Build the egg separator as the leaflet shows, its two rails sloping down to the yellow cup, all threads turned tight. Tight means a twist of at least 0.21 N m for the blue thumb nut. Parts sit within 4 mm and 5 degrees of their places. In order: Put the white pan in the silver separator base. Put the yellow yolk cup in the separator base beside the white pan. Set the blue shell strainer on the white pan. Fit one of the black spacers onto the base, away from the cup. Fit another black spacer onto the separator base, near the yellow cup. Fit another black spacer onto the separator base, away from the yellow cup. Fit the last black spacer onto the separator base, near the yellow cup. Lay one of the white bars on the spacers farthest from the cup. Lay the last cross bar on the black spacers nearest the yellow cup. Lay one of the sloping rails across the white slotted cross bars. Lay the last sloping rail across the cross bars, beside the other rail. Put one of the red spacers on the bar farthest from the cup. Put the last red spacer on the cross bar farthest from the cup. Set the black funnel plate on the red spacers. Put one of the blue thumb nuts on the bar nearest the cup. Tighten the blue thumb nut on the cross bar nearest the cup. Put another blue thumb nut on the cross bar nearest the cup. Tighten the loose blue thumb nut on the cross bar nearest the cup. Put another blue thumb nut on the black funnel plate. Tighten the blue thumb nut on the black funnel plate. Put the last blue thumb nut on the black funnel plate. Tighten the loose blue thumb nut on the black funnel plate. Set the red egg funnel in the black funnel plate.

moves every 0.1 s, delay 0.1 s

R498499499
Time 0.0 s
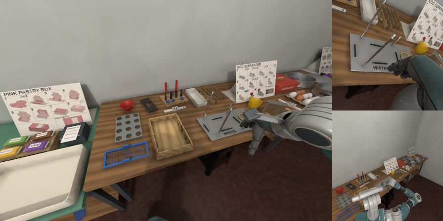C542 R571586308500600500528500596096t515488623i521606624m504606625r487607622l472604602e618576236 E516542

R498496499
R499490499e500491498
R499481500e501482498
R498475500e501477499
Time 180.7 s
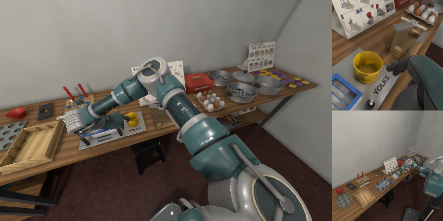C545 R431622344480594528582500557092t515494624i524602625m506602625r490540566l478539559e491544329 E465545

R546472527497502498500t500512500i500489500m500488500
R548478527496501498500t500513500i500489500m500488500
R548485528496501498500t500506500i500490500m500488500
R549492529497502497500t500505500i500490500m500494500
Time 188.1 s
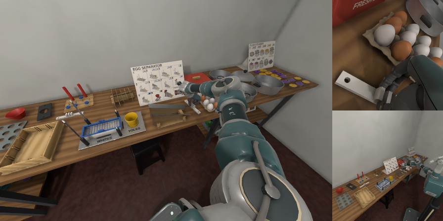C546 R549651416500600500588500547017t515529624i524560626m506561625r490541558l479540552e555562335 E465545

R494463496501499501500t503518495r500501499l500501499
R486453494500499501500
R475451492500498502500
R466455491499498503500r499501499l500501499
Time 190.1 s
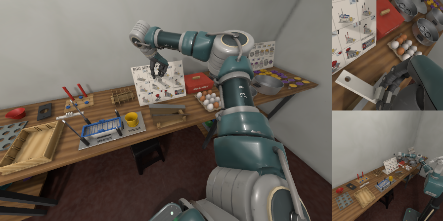C546 R483577391487599497577512562017t516529624i524560626m506561625r490542556l478542551e542528334 E465545

R463499453501494496500e481491499
R463500453501494496500e477483495
R464499453501494496500e473482494
R464499453501495497500e470481492
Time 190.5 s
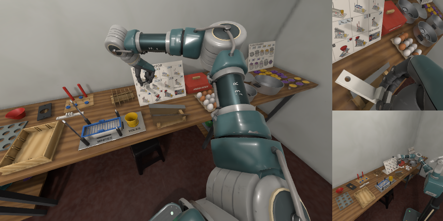C546 R468577373492600498573507568017t516529624i524560626m506561625r490542556l478542551e534524333 E465545

R464499453501495497500e467481490
R463499453501494496500e464482488
R463499453501494496500e462481484
R466499456501495497500e463484484
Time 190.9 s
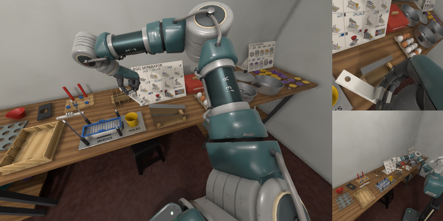C545 R454577355498600500567502574017t516529624i524560626m506561625r490542556l478542551e522516329 E465545

R479499471501497498500
R492499487
hold
hold
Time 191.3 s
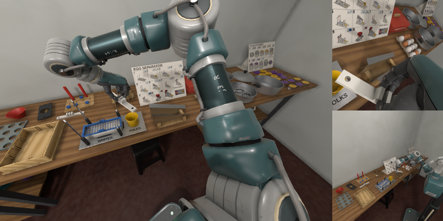C545 R447577346500600501565499576017t516529624i524560626m506561625r490542556l478542551e512511325 E465545

hold
B501503498
B505511493
B512523485
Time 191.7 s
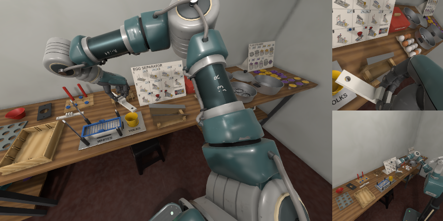C545 R447577345500600500565500576017t516529624i524560626m506561625r490542556l478542551e511511325 E465545

R497500498 B519535477
B525545470
B529553465
B531558461
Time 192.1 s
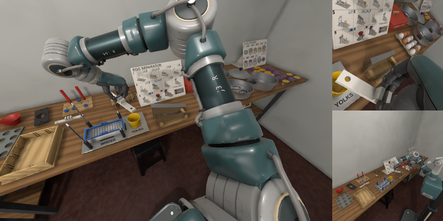C545 R446577345500600500565500576017t516529624i524560626m506561625r490542556l478542551e512511325 E465545

B532560460
B532559460
B531555462
B528550465
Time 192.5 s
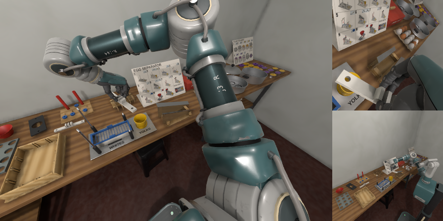C545 R447577346500600500565500576017t516529624i524560626m506561625r490542556l478542551e514511326 E465545

B523542471
B517532478
B510519487
B504509494
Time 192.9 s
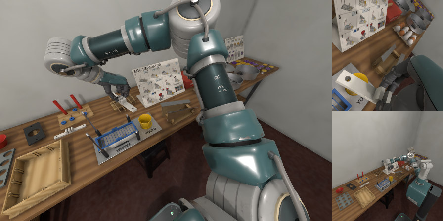C545 R448577345500600500565499576017t516529624i524560626m506561625r490542556l478542551e514511325 E465545

B502508495
B503517489
B507532480
B511545473
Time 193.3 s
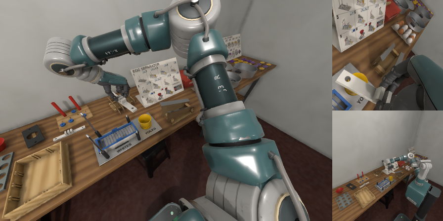C546 R447577345499600500565500576017t516529624i524560626m506561625r490542556l478542551e511511325 E465545

B514556467
B515562463
Rt502518494i499491497m499494498r500501500 B516565460
B516564460
